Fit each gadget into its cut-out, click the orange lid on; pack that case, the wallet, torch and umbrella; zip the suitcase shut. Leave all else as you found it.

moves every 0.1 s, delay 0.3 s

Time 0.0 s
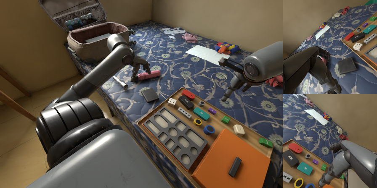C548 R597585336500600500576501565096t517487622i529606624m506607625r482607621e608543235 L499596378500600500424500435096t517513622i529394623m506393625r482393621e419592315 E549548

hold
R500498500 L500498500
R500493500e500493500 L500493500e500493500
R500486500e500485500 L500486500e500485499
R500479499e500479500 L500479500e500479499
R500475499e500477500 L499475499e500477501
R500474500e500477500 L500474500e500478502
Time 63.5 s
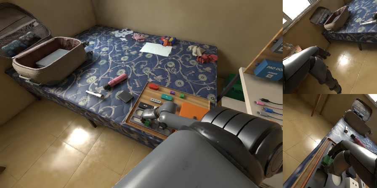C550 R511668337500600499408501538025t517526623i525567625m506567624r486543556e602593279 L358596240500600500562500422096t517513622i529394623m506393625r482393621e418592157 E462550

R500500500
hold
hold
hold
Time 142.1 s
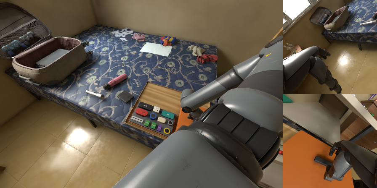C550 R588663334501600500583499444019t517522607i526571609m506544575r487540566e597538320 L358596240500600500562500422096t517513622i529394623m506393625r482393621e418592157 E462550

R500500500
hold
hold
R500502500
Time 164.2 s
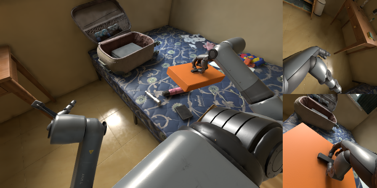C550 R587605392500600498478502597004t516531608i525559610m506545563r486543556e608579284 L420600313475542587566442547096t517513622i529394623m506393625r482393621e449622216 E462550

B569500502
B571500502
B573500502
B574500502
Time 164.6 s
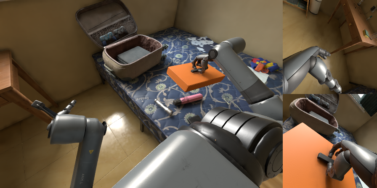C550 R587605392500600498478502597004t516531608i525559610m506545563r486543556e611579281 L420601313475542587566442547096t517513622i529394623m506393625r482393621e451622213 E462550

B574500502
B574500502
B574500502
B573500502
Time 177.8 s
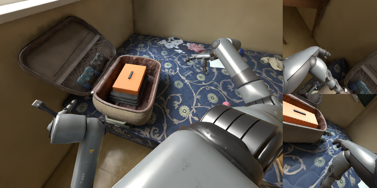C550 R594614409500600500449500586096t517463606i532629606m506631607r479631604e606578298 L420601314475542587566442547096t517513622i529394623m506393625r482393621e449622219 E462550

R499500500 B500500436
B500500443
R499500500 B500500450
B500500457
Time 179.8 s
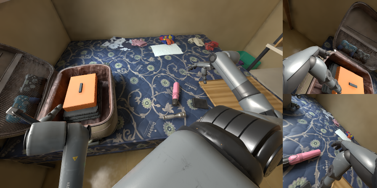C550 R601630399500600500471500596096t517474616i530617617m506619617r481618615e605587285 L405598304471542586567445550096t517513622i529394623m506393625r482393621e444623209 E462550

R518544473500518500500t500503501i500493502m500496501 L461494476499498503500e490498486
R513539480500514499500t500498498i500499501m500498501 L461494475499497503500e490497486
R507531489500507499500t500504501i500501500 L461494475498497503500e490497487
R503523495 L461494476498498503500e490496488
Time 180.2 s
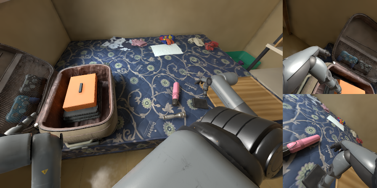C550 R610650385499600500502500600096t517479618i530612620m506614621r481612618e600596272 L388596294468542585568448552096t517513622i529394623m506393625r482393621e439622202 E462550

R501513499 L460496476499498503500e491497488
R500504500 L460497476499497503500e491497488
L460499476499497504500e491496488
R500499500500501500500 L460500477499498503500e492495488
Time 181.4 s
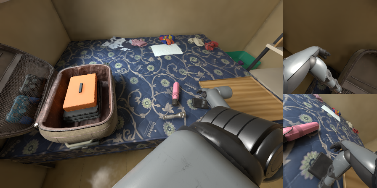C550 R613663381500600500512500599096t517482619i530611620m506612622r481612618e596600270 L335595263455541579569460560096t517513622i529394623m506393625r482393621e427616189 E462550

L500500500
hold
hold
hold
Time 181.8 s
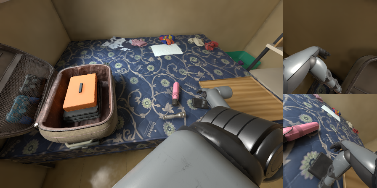C550 R613663381500600500512500599096t517482619i530611620m506612622r481612618e596600270 L331596261454541579569461561096t517513622i529394623m506393625r482393621e426616188 E462550

L501500501
L501501502
hold
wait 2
R504508499500501500500
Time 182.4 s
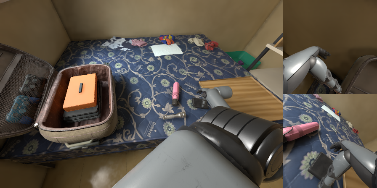C550 R613663381500600500512500599096t517482619i530611620m506612622r481612618e596600270 L331596261454541579569461561096t517513622i529394623m506393625r482393621e427616189 E462550

R507517499
R506521499500501500500
R503520499
R501518500
R501515500
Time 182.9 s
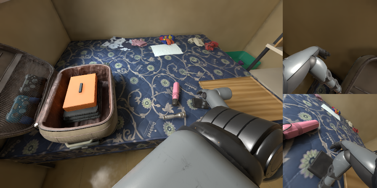C550 R615668381500600500513500599096t517482619i530611620m506612622r481612618e595602271 L331596261454541579569461561096t517513622i529394623m506393625r482393621e427616189 E462550

R500508500
hold
hold
hold
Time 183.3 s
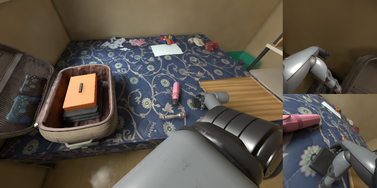C550 R616675380500600500514500599096t517482619i530611620m506612622r481612618e593603273 L331596261454541579569461561096t517513622i529394623m506393625r482393621e427616189 E462550

hold
R501500500
hold
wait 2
Rt500505503i499495503m500495503r501495503
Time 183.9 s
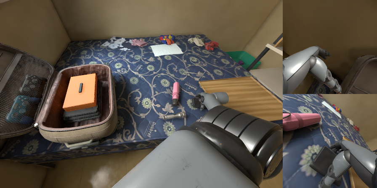C550 R616675380500600500514500599096t517482619i530611620m506612622r481612618e593603273 L331596261454541579569461561096t517513622i529394623m506393625r482393621e427616189 E462550

hold
Rt500505502i499494503m500495502r501495502
Rt500505502i499494502m500494500r501494501
Ri499495502m500495500r500495500
Ri500501500m500495500r500495500
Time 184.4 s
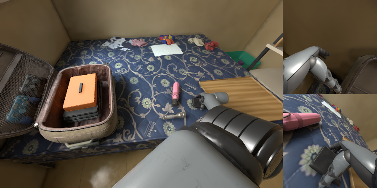C550 R616675380500600500514500599096t517486621i529608623m506608624r482608621e593603273 L331596261454541579569461561096t517513622i529394623m506393625r482393621e427616189 E462550

Rt500502501m500494500r500495500
Rr500495500
Rt500505501m500499500r500495500
Rr500495500
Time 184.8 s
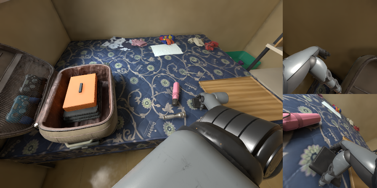C550 R616675380500600500514500599096t517490623i529605624m506602624r483602621e593603273 L331596261454541579569461561096t517513622i529394623m506393625r482393621e427616189 E462550

Ri500497501m500498500r500499500
Rt499510502i500493502m500495500r500498500
Rt500517503i499490502m500493500r500497500
Rt500519503
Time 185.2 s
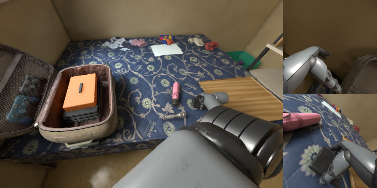C550 R616675380500600500514500599093t517492623i529604624m506600624r483597621e593603273 L331596261454541579569461561096t517513622i529394623m506393625r482393621e427616189 E462550

R500494499t501521503i500491502m500493500r500496501
R500484499r500496501
R496472500
R489464500
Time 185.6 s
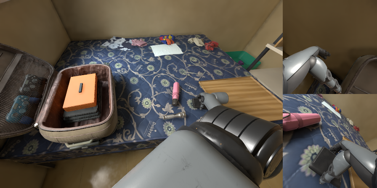C550 R616674380500600500514500599088t517494624i528600625m506597624r483596621e593603272 L331596261454541579569461561096t517513622i529394623m506393625r482393621e427616188 E462550

R476463499
R460467497
R449472497
R445475497500499500500
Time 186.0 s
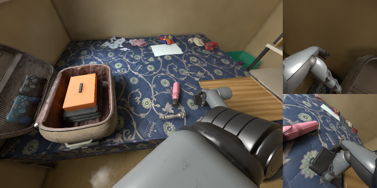C550 R610660380500600500514500599087t517494624i528599626m506596624r483595621e595601268 L331596261454541579569461561096t517513622i529394623m506393625r482393621e427616189 E462550

R444476498
R443477498
R443477497499499501500t502520503i500494501r500498500
R444478497
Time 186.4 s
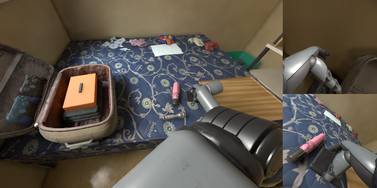C550 R588649379501600501513499599087t517494624i528599626m506596624r483595621e592604265 L331596261454541579569461561096t517513622i529394623m506393625r482393621e427616189 E462550

R444478497500499500500
R443479497500499500500
R443480497
R442481497500499500500
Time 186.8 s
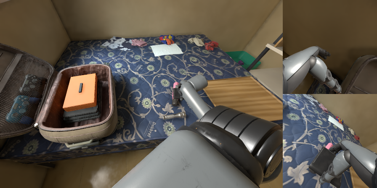C550 R563639377500600500512500599087t517494624i528599626m506596624r483595621e587609269 L331596261454541579569461561096t517513622i529394623m506393625r482393621e427616189 E462550

R442482497500498500500
R442483497
R442484497e477507534
R441486497
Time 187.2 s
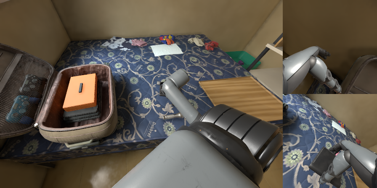C550 R537631376500600501511499599087t517494624i528599626m506596624r483595621e579613279 L331596261454541579569461561096t517513622i529394623m506393625r482393621e427616189 E462550

R441488497
R441489497499498501500
R441491497
R440493497500499500500
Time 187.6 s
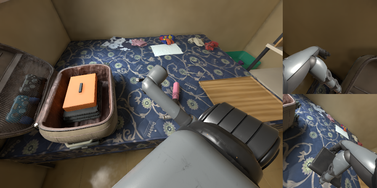C550 R515625375500600500510500599087t517494624i528599626m506596624r483595621e571616290 L331596261454541579569461561096t517513622i529394623m506393625r482393621e427616189 E462550

R440494497
R440495497500499501500
R440496496t502520503i500495501r499498500e459492518
R440497496
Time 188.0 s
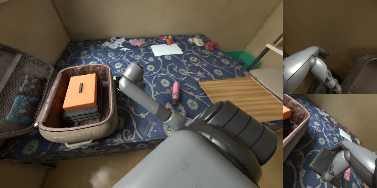C550 R485621373501600500509500600087t517494624i528599626m506596624r483595621e548617305 L331596261454541579569461561096t517513622i529394623m506393625r482393621e427616189 E462550

R441499497500499500500
R440500497500498500500i501495501r499497500 L500500500
R439499497e461481515
R439499496501499501500e465474521
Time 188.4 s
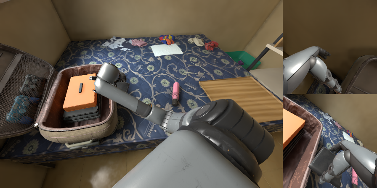C550 R459620371500600499508501600087t518494624i528599626m506596624r483595621e529613311 L331596261454541579569461561096t517513622i529394623m506393625r482393621e427616189 E462550

R441499497e466470521
R440499497500499501500e464464520
R445503497e467461518
R454509499i501495501r499497500e470467508
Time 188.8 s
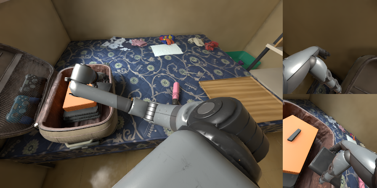C550 R435620370501600500506500600087t518494624i528599626m506596624r483595621e516605317 L331596261454541579569461561096t517513622i529394623m506393625r482393621e427616189 E462550

R469519500500499502500i501495501r499497501e478484497
R485529500i501495501r499497501e490499493 L501500501
R497533500i501495501r499497501e499507494
R501528500i501495501r499498500e501508496
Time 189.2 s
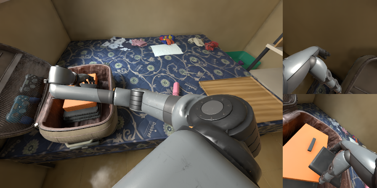C550 R412624369501600500505500600087t518494624i528599626m506596624r483595621e498588322 L331596261454541579569461561096t517513622i529394623m506393625r482393621e427616189 E462550

R501518500t500520503i501495501r499498500 L500499500
Ri501496501r499498500 L500499499
R500501499i501496501r499498500
Ri501496501r499498500
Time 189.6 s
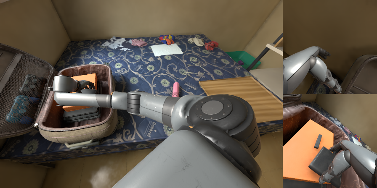C550 R411636369500600500505500600087t518494624i528599626m506596624r483595621e498590320 L331596262454541579569461561096t517513622i529394623m506393625r482393621e427616189 E462550

R500500500i501495501r499497500
R500501500i501495501r499497500
R500503500i501495501r499497500
R500504500i501495501r499497501
R500505500i501495501r499496501
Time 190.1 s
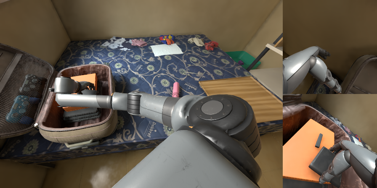C550 R411636369500600500505500600087t518494624i528600625m506596624r483595621e498591320 L331596261454541579569461561096t517513622i529394623m506393625r482393621e427616189 E462550

R500505500i501495501r499497501
R500505500i501495501r499498500
R500499500i501495502m500494501r499498500
R501499500i501495502r499498500
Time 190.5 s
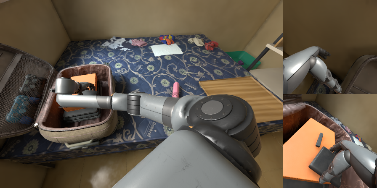C550 R411638369500600500505500600087t518494624i528600625m506596624r483595621e498591320 L331596261454541579569461561096t517513622i529394623m506393625r482393621e427616189 E462550

Ri501495501r499497500
Ri501494501m500492500r499496501
Ri501494501r499496501
Ri501494501r499496501
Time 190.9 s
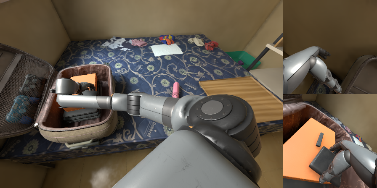C550 R411638369500600500505500600087t518495624i529601625m506597625r483596621e498591320 L331596261454541579569461561096t517513622i529394623m506393625r482393621e427616189 E462550

Rt500517502i501495501m500494500r499498500
R500501500t500508501i501498500m500497500r499499500
Rt501500500i500501500m500501500r500501500
Rt500499500i500502500r500501500
Rt500499500i500503499m500502500r500502500
R500499500i500503499m500502500r500503500
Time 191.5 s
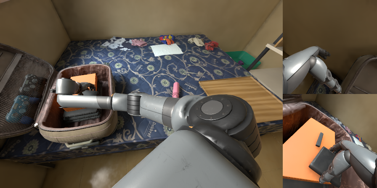C550 R411638369500600500505500600088t517494624i528600625m506597625r483596621e498591320 L331596261454541579569461561096t517513622i529394623m506393625r482393621e427616189 E462550

Rt500499499i500505498m500504500r500504500
R500497500t500494498i501509496m500510499r499510499
R500493500t500492497i501511495r499509499
R500488500t499495498i501508496
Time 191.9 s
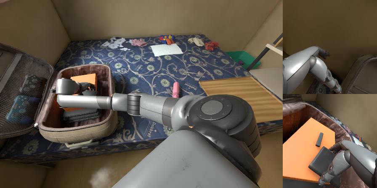C550 R411638369500600500505500600093t518491623i529602625m506599625r483599621e498591320 L331596261454541579569461561096t517513622i529394623m506393625r482393621e427616189 E462550

R500485500i500504498r500503499
R500488500i500500499
R500494500
hold
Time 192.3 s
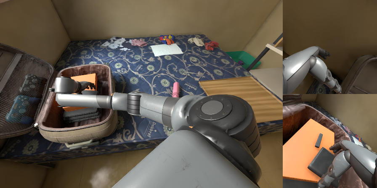C550 R411635369500600500505500600096t517485621i529608623m506608624r482608621e498590320 L331596261454541579569461561096t517513622i529394623m506393625r482393621e427616189 E462550

hold
R502487501t500501501i500501500m500498501r500499501
R505475504t500506503i499494501m500493501r501493501
R517474515t500511503i499489501m500488501r501488501
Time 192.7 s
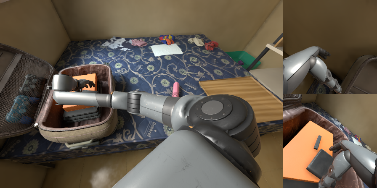C550 R411632369500600500505500600096t517485621i529604624m506609624r482609620e498590321 L331596261454541579569461561096t517513622i529394623m506393625r482393621e427616189 E462550

R530480525500498499500t500512502i499487500m500488500r501489500
R543489531499497499500t500512501i499490500m500489500r501488500e537507520
R551497529499497500500t500509500i499490499m500489499r501488500e546510518
R557500523500497500500t500486496i499490500m500488500r501488500
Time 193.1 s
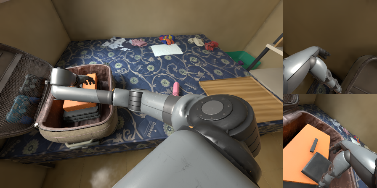C550 R414624372499600500505500600094t517489623i528598625m506602625r482603621e501589324 L331596262454541579569461561096t517513622i529394623m506393625r482393621e427616189 E462550

R559500515500497500500i500496500m500490500r501490500
R560500507500497499500t500489497i500497500m500495500r500495500
R562500502500498499500t500504502m500497500r500497500
R561502496500498499500t500509503e558509492
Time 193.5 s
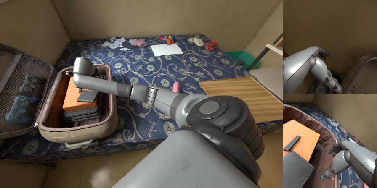C550 R439622385500600500499500600074t517494623i527583625m506586625r484586621e526596331 L331596261454541579569461561096t517513622i529394623m506393625r482393621e427616189 E462550

R561504492499498500500t500509502i500499500e559506488
R560506488499498500500t500507501
R559508485499498499500t500510500
R557511482499498499500t500511500
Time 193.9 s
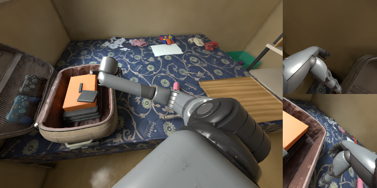C550 R466622385500600501495499600072t517493623i527581625m506581625r484582621e552600327 L331596261454541579569461561096t517513622i529394623m506393625r482393621e427616189 E462550

R557515481t500510500
R556519480500499499500t500510500
R554520478500498499500t500502500i500497500m500499500
R553521477i500500501m500499500e548483453
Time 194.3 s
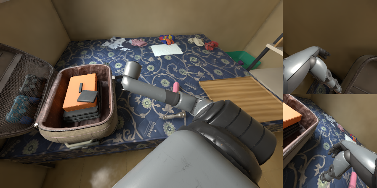C550 R491626378500600500492500600060t517505624i527581625m506581625r484582621e577600314 L331596261454541579569461561096t517513622i529394623m506393625r482393621e427616189 E462550

R553523476499499500500t500499500i500500501m500499500
R552524475499499500500t500507500i500498500m500499500
R551524474500499500500t500501500i500500499m500501500
R550525474500499499500t500501500i500500499m500501500
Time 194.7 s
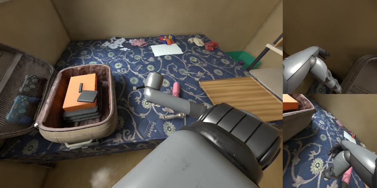C550 R515634368500600500490500599055t517509624i527580625m506580625r484582621e597594294 L331596261454541579569461561096t517513622i529394623m506393625r482393621e427616189 E462550

R549525474500499499500t500500499i500502500
R544525477500499500500
R537526480500499500500t500501500e506482466
R523525488
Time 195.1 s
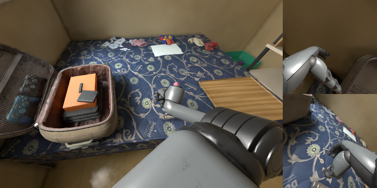C550 R537645357500600500488500599053t517511624i527580625m506581625r484582621e608584270 L331596261454541579569461561096t517513622i529394623m506393625r482393621e427616189 E462550

R509521495
R502513499
hold
R500500500
